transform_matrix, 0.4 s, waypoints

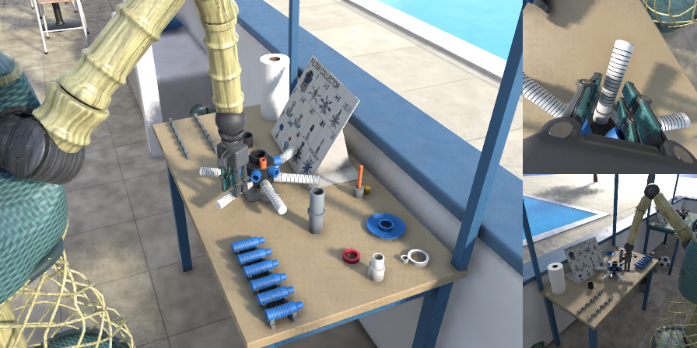R 543 -369 887, 0 0 -100, 12 99 0, 37. Base. Camera -445 -1096 1775, 69 44 -57, 53 -85 -2
matrix: -0.992 0.123 -0.002 0.543 0.123 0.992 0.001 -0.369 0.002 0.001 -1.000 0.887; gripper: 0.037
base: 0.000 0.000 0.000

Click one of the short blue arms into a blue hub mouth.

matrix: -0.970 0.225 -0.093 0.514 0.224 0.974 0.022 -0.395 0.096 0.000 -0.995 0.919
